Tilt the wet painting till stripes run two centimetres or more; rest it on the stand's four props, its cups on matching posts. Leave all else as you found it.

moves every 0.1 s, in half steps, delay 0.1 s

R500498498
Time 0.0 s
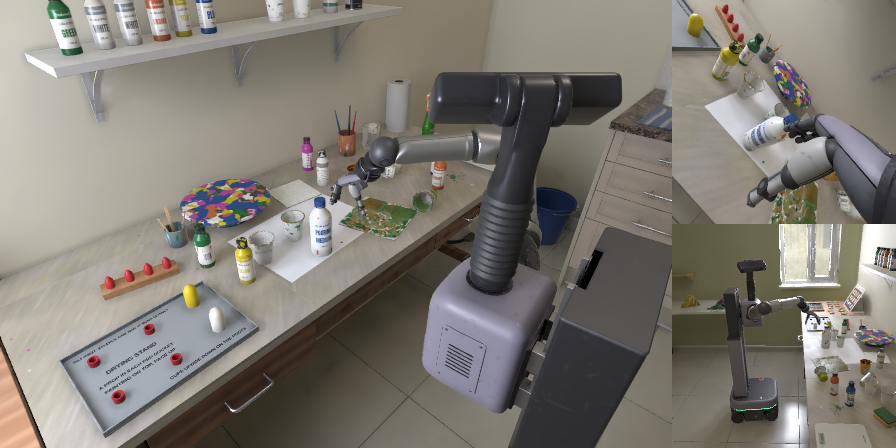C534 R503648486500600500423500564081t513490603i518589604m503590605r489590602e597602465

R498498500
R498494510502502500500
R494488527502506498500
R489482546503510495500
R484472567503512495500e464486503
R478464582503514495500e454486505
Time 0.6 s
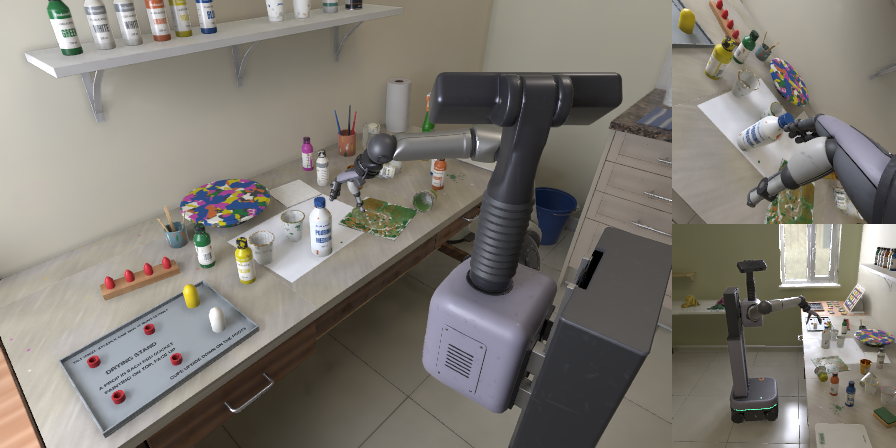C534 R502647490501600501425500566081t513490603i518589604m503590605r489590602e595601465

R473456593504516497500e444488506
R470452597504518497500e434486506
R466450596504518497500e426488505
R463450590504516499500e420492504
R462452583502514502500e419496500
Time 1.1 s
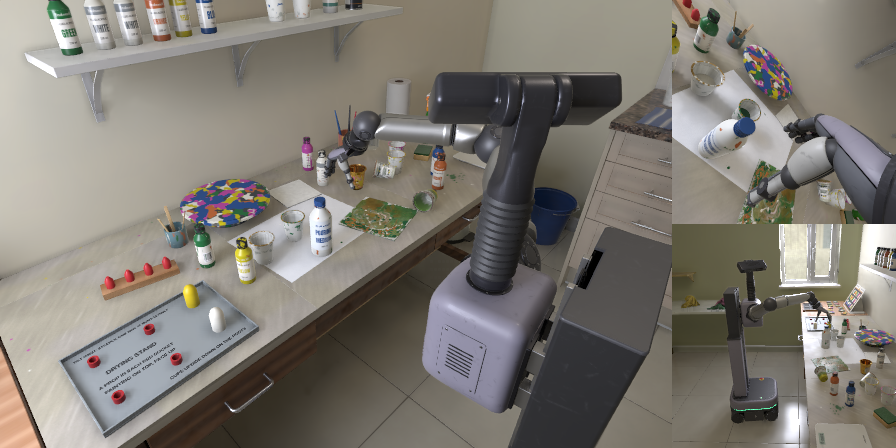C534 R497638509504600502433501574081t513490603i518589604m503590605r489590602e583598466

R462458570500514502500e419502498
R464462560499512504500e423506497
R467470547499510504500e431510496
R471478537499508506500
R476484526
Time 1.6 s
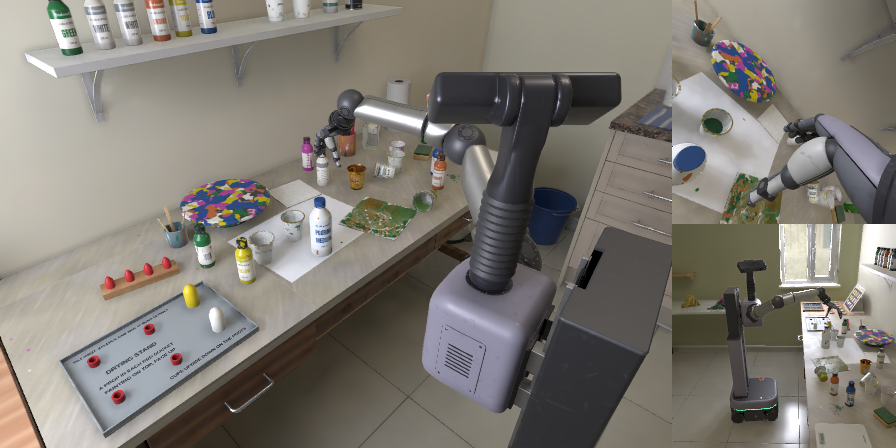C534 R489630524503600501440501580081t513490603i518589604m503590605r489590602e566598466

R482490517499504504500
R489492510
hold
hold
R500498498
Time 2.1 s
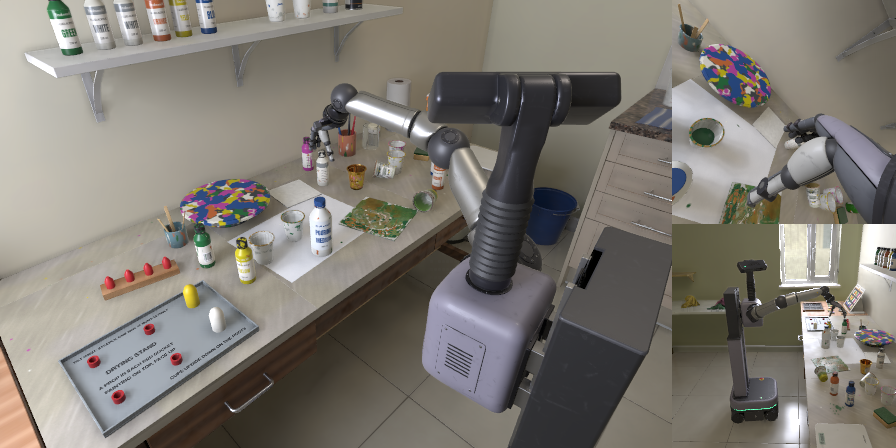C534 R486628528500600500442500582081t513490603i518589604m503590605r489590602e558600465

hold
hold
hold
hold
R501496496
R501496494
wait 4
Rr500499500
Ri501500500m501500500r500483501
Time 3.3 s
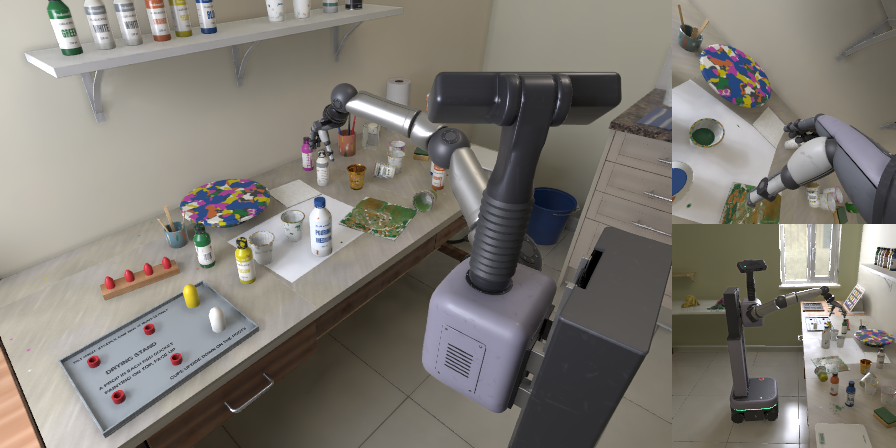C534 R486628528500600500442500582081t513490603i518589604m503590605r489590602e558599465

Ri502500500r501456489
Rm502500500r502447464
Rr502465456
Rr501488466
hold
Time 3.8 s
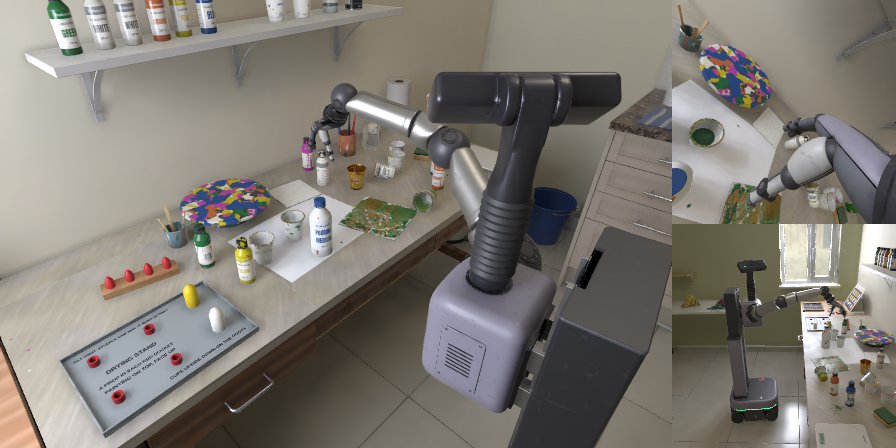C534 R486628528500600500442500582081t513490603i520589604m505590605r491534564e558599465

hold
hold
Rr500500499 B504500507
B512500518
B521501532
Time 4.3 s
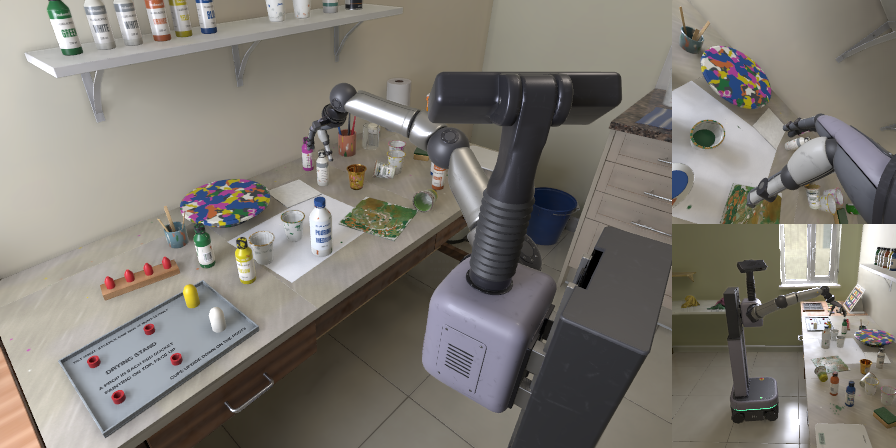C534 R484627527500600500441500581081t513489603i520589604m505590605r491534556e558599466

B530501544
B537502555
B543502564
B547503571
B551504576
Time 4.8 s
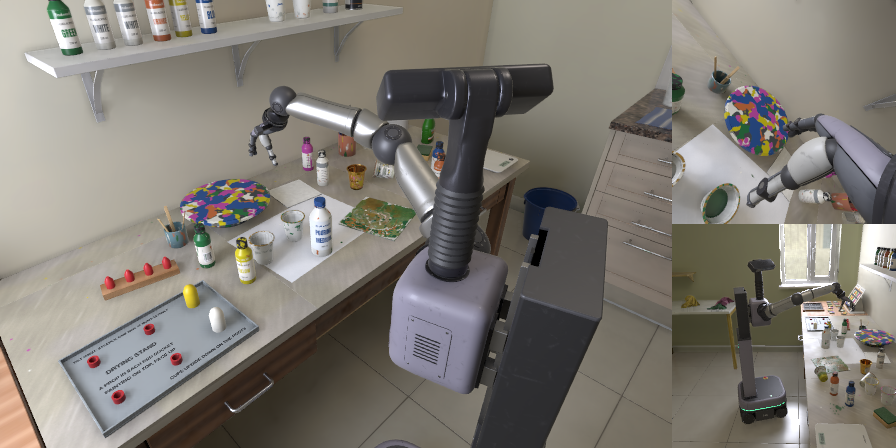C534 R439628520500600500427500569081t513489603i520589604m505590605r491534555e527599472

B552504579
B552504579
B551504577
B548504572
B544503566
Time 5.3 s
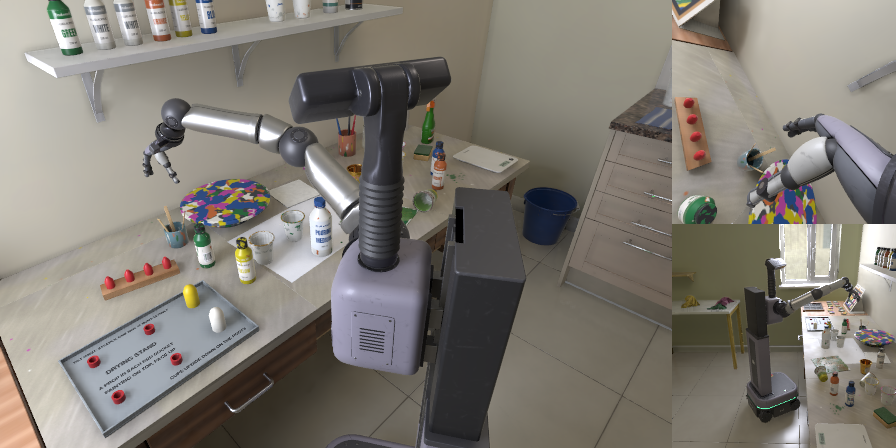C534 R377628493500600500411500546081t513489603i520589604m505590605r491534555e476599472

B538502557
B531501546
B522501534
B513501521
B505500509
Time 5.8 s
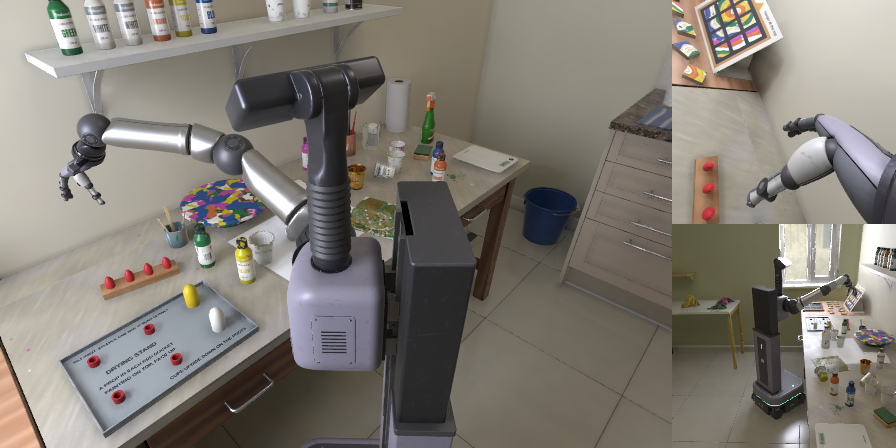C534 R343628468500600500404500530081t513489603i520589604m505590605r491534555e441599464

hold
hold
hold
hold
hold
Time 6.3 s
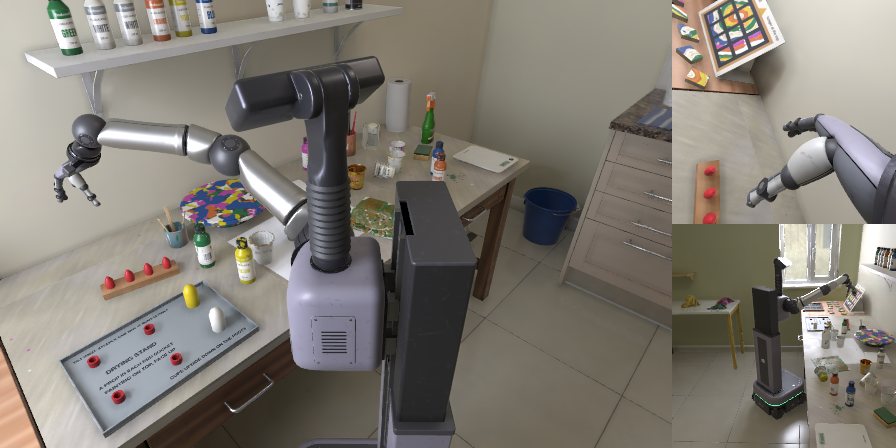C534 R343628467500600500404500529081t513489603i520589604m505590605r491534555e439599462

hold
R502504498t500501500i500499500m500499500
R499536494t500509501i500488501m500491500
R497576492t500511501i500485501m500488500
R496606488500498500500t500515501i500487500m500488500
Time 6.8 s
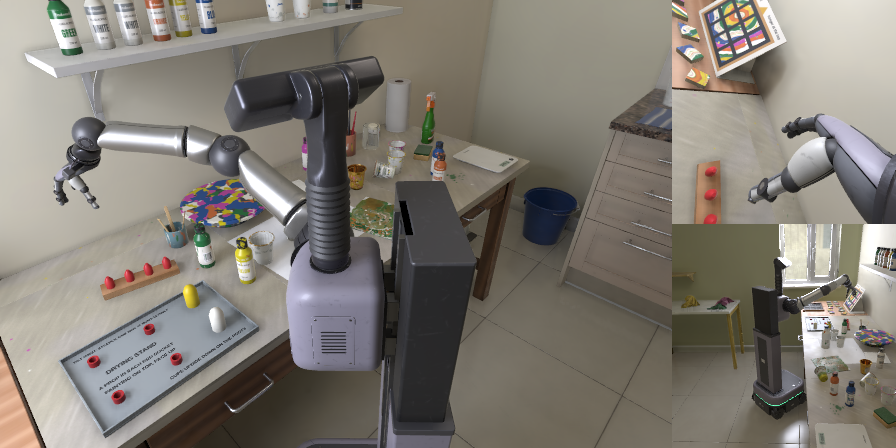C534 R342631467500600500404500529076t513495604i520581605m505584605r491534555e439600463

R496618488t500513500i500489500m500488500
R496618488t500512500i500490500m500488500e497538521
R496620488t500506500i500495500m500489500e494542517
R496618488t500505500i500496500m500495500
R496620486500498500500t500499500i500499500m500499500
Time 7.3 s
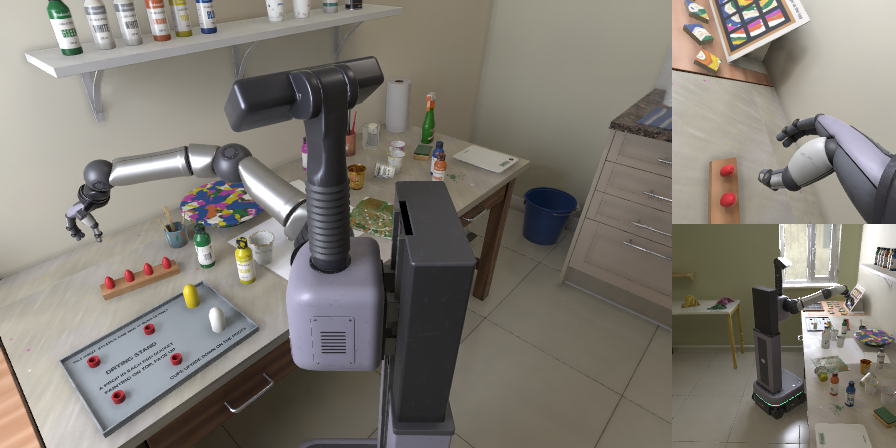C534 R341655465500600500404500528043t513511605i520566605m505566605r491534555e438606467

R496618488t500510499i500494500m500496499r500500499
R496612488t500502500i500499500m500498500r501500500
R499580492t500510499i500495499m500494499r500500499
Rt500498500i500502500m500501500r500500501
hold
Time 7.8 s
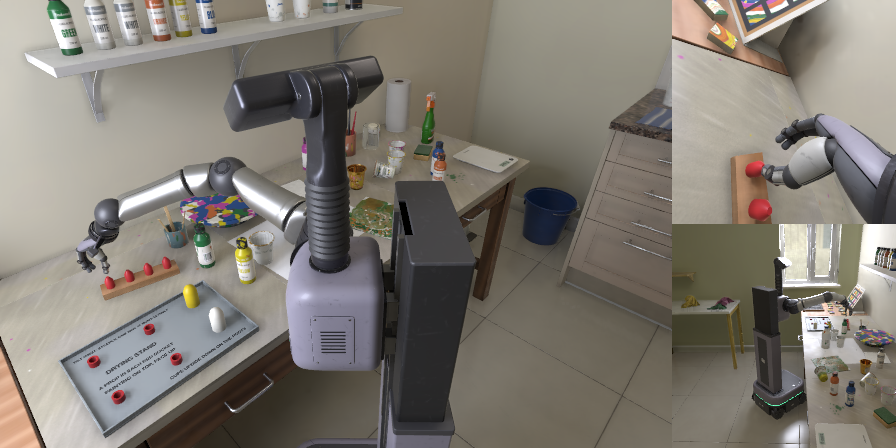C534 R340678463501600500404500527030t513519604i520561605m505562605r492534555e435614467

hold
hold
hold
R509514505t500501500i500499500m500499500
R513530508
R516540510e506518513
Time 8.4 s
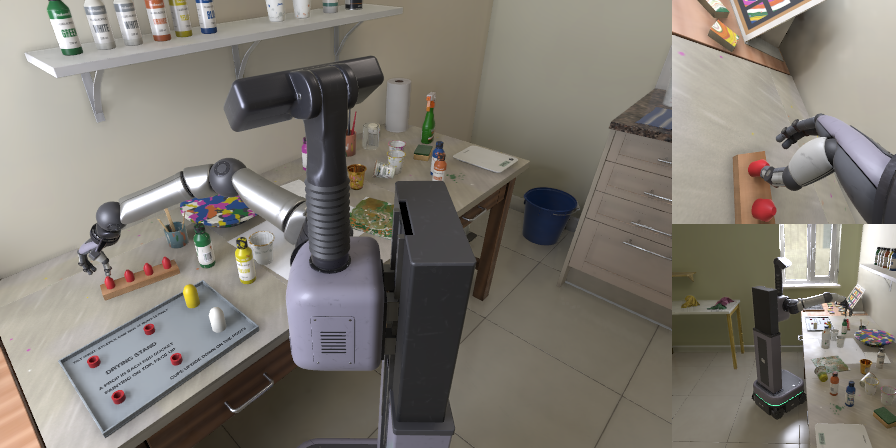C534 R341680463500600500404500527036t513515604i520564605m505564605r492534556e435615467

R511540504
R506538501
R502536500
R502526498
hold
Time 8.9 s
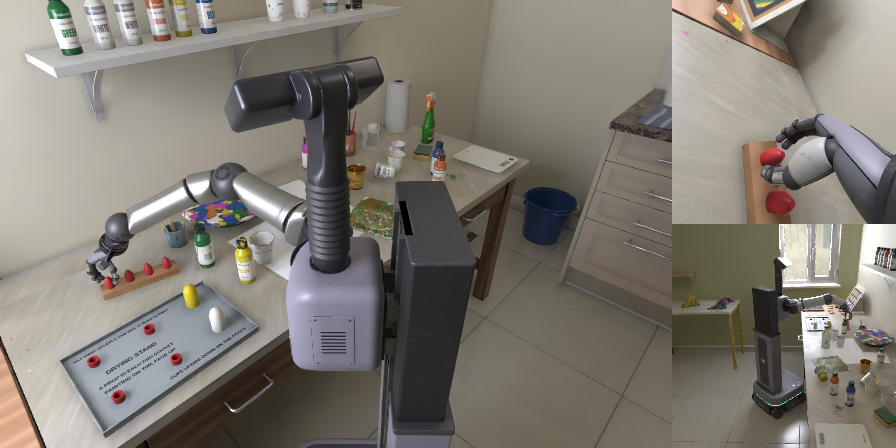C534 R342688465500600500404500527035t513516604i520563605m505563605r492534556e435618468

hold
Rt500503500i500496500m500496500
Rt500504500i500495500
Rt500504500i500495500m500496500
Rt500504500i500495500m500496500
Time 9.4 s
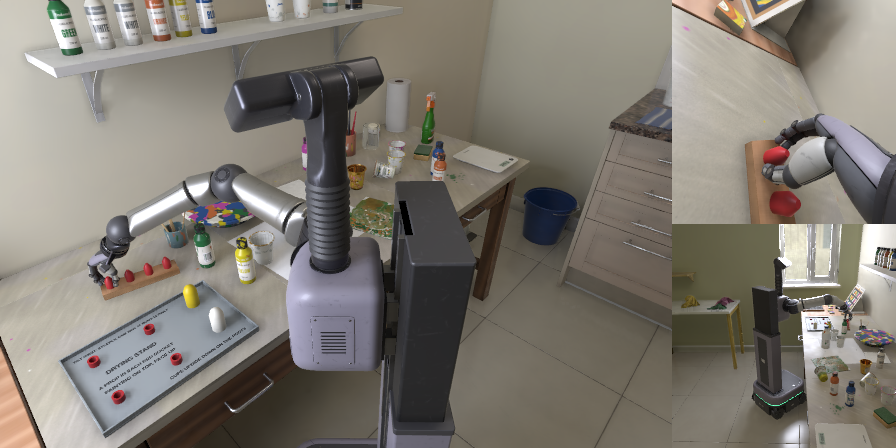C534 R342689464500600500404500527029t513519604i520559605m505560605r492534556e435619468

Rt500503500i500495500m500496500
Rt500504500i500495500m500496500
Rt500504500i500495500m500496500
Rt500504500i500495500m500496500
Rt500499500i500498500m500496500
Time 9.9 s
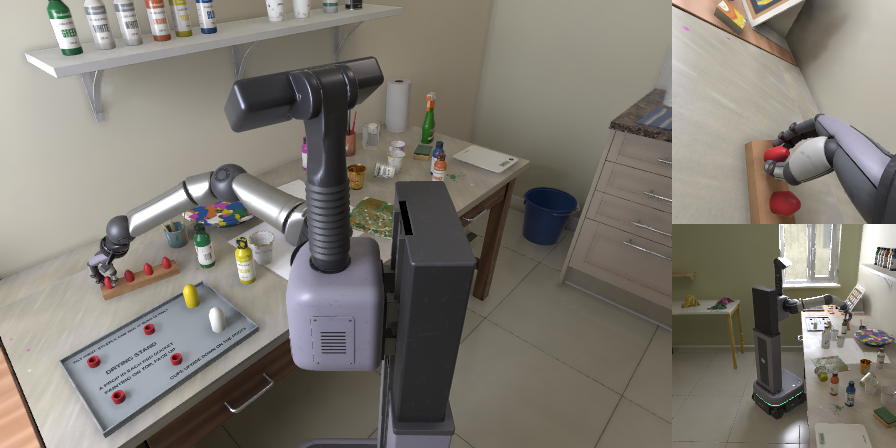C534 R342689464500600500404500527018t513523605i520553606m505554605r492534556e435619468

Rt500503499i500498499m500499500r500500499
Rt501510497i499496498m500498498r500500498
Rt501517495i499494497m500496497r500500497
Ri499493497m500494497
Ri499492498r500500498
Rr500500498
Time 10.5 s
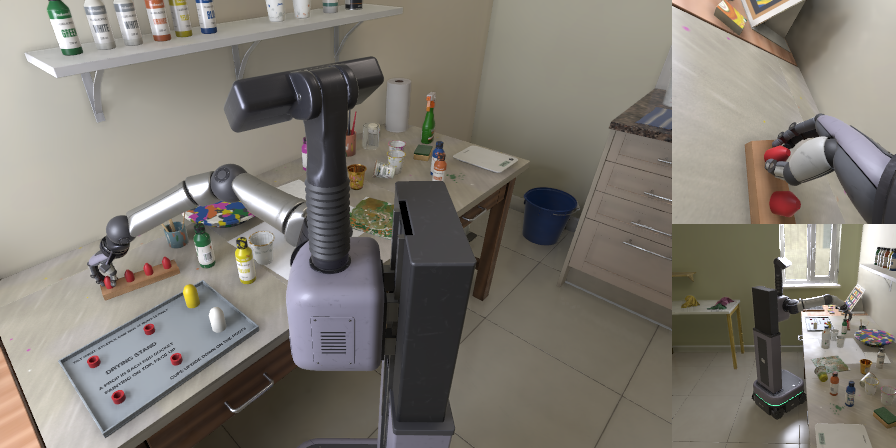C534 R342689464500600500404500527015t513525604i520551605m506553604r492534553e435619468

Rr500500498
Rr500500498
hold
Rt502514496r500500498
R502488500
R502472500
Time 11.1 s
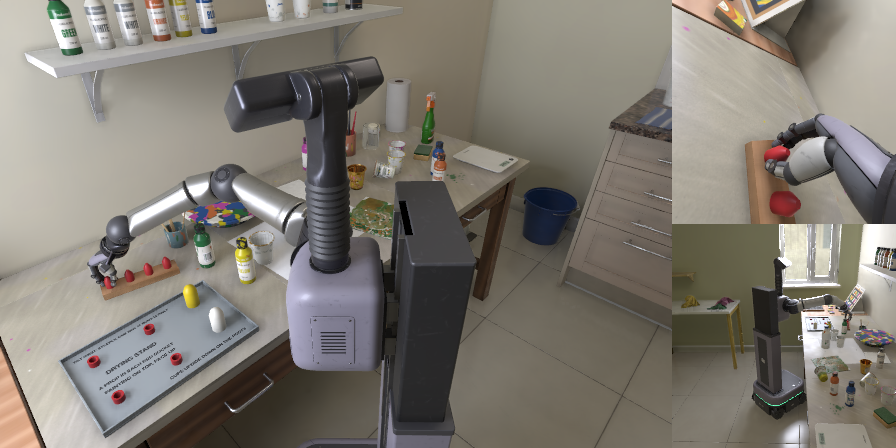C534 R342689464500600500404500527015t513525604i520551605m506553604r492534550e435619468

R507446493500492502500r500501498
R516420484500480502500
R535412466500468500500
R557420445500460500500e553466545
R574442426500458500500m499494498r500501499e560474548
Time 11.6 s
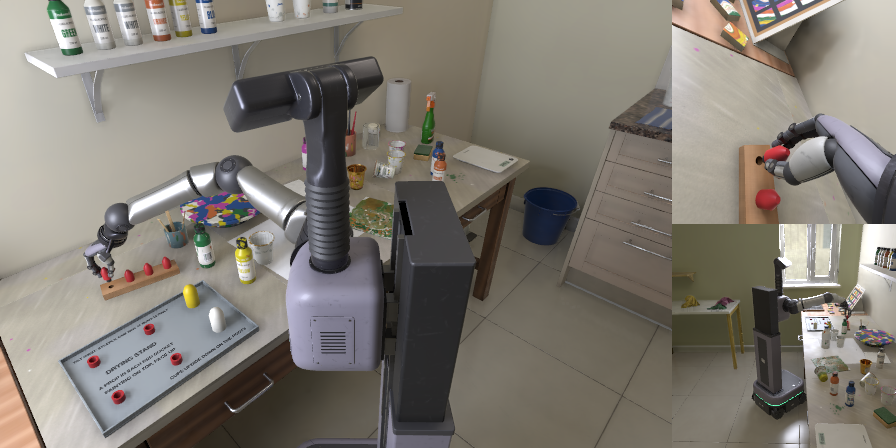C534 R344679463500600500402500519015t513525604i520551605m506553604r492535547e439614471

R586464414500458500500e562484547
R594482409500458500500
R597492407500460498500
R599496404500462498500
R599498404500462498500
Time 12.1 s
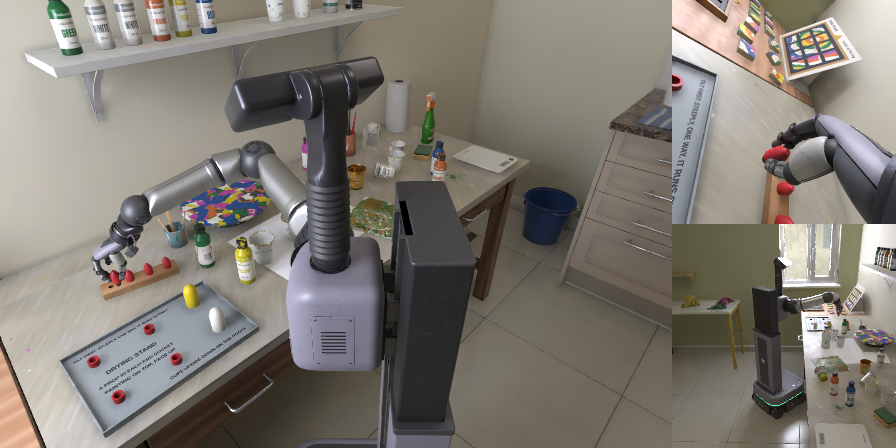C534 R361671446499600500401499489015t513525604i520551605m505553605r492536547e451610480

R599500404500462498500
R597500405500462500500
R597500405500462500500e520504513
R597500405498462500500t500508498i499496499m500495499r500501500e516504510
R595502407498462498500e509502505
